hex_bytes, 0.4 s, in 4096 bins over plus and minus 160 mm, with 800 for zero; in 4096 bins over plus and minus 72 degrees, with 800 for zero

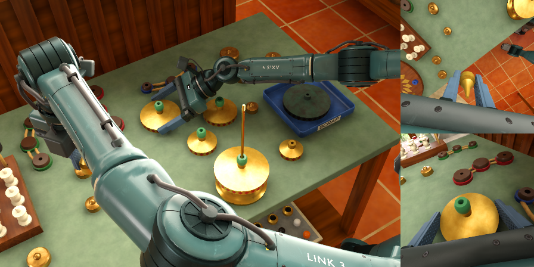R -146 875 799, -85 50 -19, -21 0 98, 102. L -209 596 439, 1 100 0, 92 -1 -39, 27. Base. Camera 891, -4 77 64, 100 5 0

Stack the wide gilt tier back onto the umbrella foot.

ABA7475F984D7FD7D128A800800800800800800FFF800800800
